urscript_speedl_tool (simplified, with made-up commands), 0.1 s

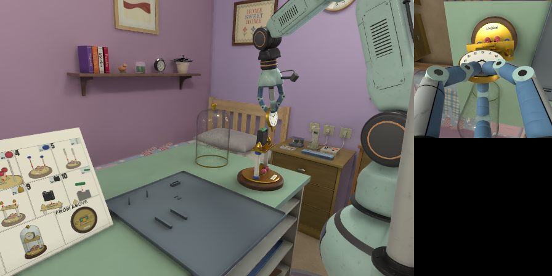R 248 148 938, 19 98 7, -92 20 -34, 9, tips 0 -12 144, 8 2 143, -15 8 147. Base. Camera 1298, 1 27 96, 100 -3 0

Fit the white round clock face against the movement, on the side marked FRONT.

speedl(in_tool([0.000, 0.022, 0.078, 0.04, 0.02, -0.37]), a=5)
rq_move(255)
set_thumb([0.000, 0.000, 0.000])
set_index([0.000, 0.000, 0.000])
set_middle([0.000, 0.000, 0.000])
set_base([0.000, 0.000, 0.00])
